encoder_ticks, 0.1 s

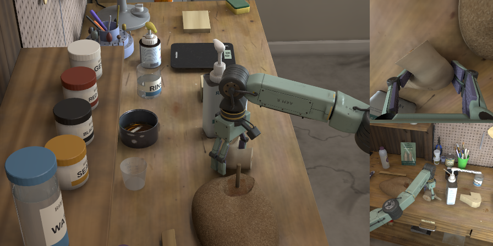R joints 58 103 -92 40 -80 99 -149, 767 -423 920, 0 0 -100, 75 66 0, 84. Torso joints 610. Base. Camera 971 848 1980, -5 -80 -59, -100 7 0
2713,3216,1003,2504,1134,3170,349,84,610,0,0,2048

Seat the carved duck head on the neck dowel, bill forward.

2711,3240,1015,2492,1141,3186,343,70,610,0,0,2048
